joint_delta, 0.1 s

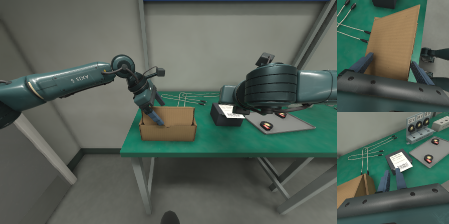R joints 123 50 -100 133 -122 96 96, 466 -217 178, 81 -27 -53, -30 -95 2, 17. L joints 102 35 -86 95 -72 69 -32, 498 35 113, 15 -50 -85, -99 0 -17, 103. Torso joints 226. Base. Head 1 33. Camera 118 1 355, 84 1 -54, 1 -100 0

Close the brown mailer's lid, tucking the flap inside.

L500494502489518517501504
